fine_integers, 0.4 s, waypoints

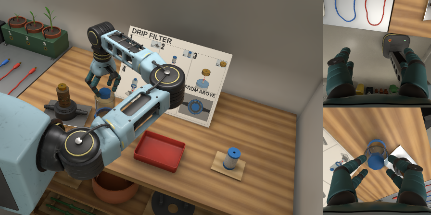R 484 -122 156, 0 -1 -100, -75 66 0, 45, tips 19 -30 131, 19 31 131, -19 30 131, -19 -31 131. L 287 329 234, 0 0 -100, 0 -100 0, 112, tips 19 66 131, 19 -66 131, -19 -66 131, -19 66 131. Base. Camera -304 -441 896, 71 9 -69, 23 -97 11
48398,-12180,15585,13009,-28569,95,4483,1905,-3019,13123,1857,3084,13076,-1857,3015,13088,-1857,-3073,13146,28702,32938,23372,31397,9,-22,11170,1856,6609,13105,1857,-6614,13101,-1857,-6615,13101,-1857,6612,13102,0,0,0

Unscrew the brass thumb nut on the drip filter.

47614,-9420,18493,1669,-31320,98,3118,1905,-2357,13025,1857,2395,13030,-1857,2275,13045,-1857,-2324,13050,28706,32954,23369,31402,9,-26,11170,1856,6609,13105,1857,-6614,13101,-1857,-6615,13101,-1857,6612,13102,-9,-11,0
